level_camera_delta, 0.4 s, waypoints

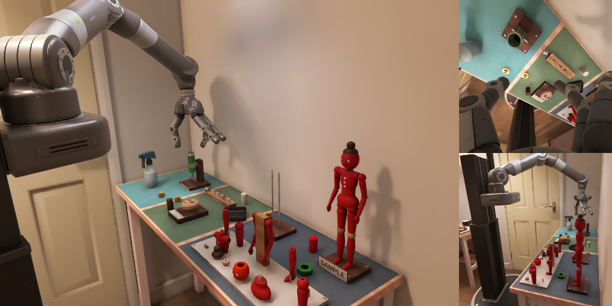R -164 335 1325, 3 99 -12, 94 -7 -34, 86, tips 0 -63 176, 30 121 160, 0 47 178, -30 119 162. Base. Camera 1243, -1 28 96, 100 5 0

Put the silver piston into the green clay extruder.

R508507491498535502469t500515500i500503497m500482500r500505495 B500500500
